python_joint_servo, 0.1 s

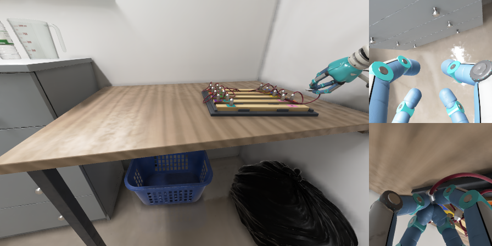R joints 24 55 17 72 54 -71 -97, 549 -656 78, 66 -6 -75, 18 98 8, 2, tips 0 -10 121, 14 0 123, 0 6 118, -2 0 118. L joints 127 101 -123 124 -107 65 -20, 461 458 213, 51 24 -83, 37 -93 -4, 35, tips 0 25 123, 24 0 123, 0 -24 123, -23 0 123. Torso joints 366. Base. Head -14 29. Camera 166 -23 204, 85 -22 -48, -25 -97 0
right.servo_j([0.413, 0.958, 0.303, 1.256, 0.936, -1.237, -1.693])
right.gripper.move(0.002)
right.move_thumb(0.000, -0.010, 0.121)
right.move_index(0.014, 0.000, 0.123)
right.move_middle(0.000, 0.006, 0.118)
right.move_ring(-0.002, 0.000, 0.118)
left.servo_j([2.217, 1.764, -2.145, 2.158, -1.865, 1.136, -0.344])
left.gripper.move(0.035)
left.move_thumb(0.000, 0.025, 0.123)
left.move_index(0.024, 0.000, 0.123)
left.move_middle(0.000, -0.024, 0.123)
left.move_ring(-0.023, 0.000, 0.123)
torso.move(0.366)
base.move(0.000, 0.000, 0.000)
head.move(-0.251, 0.498)

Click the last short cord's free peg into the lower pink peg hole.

right.servo_j([0.222, 1.016, 0.315, 1.542, 0.903, -1.245, -1.858])
right.gripper.move(0.000)
right.move_thumb(0.000, 0.022, 0.091)
right.move_index(-0.031, 0.000, 0.071)
right.move_middle(0.000, -0.030, 0.076)
right.move_ring(0.032, 0.000, 0.076)
left.servo_j([2.215, 1.763, -2.146, 2.158, -1.867, 1.134, -0.343])
left.move_ring(-0.024, 0.000, 0.124)
